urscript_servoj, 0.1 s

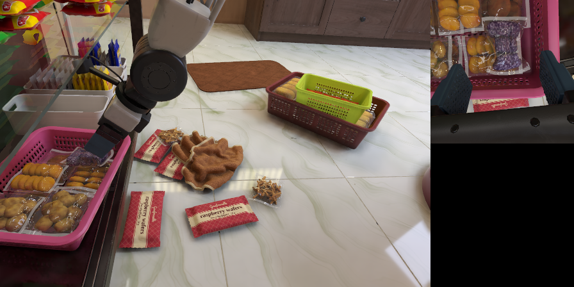R joints 8 77 21 58 -9 -14 6, 1084 -144 205, 61 -5 -79, -7 -100 0, 81. Camera 942 322 532, -14 -79 -60, -99 12 8
servoj([0.1410, 1.3460, 0.3638, 1.0094, -0.1647, -0.2439, 0.1067])
rq_move(34)

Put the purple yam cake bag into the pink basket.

servoj([0.1457, 1.2892, 0.3860, 1.1342, -0.1306, -0.3329, 0.0666])
rq_move(26)
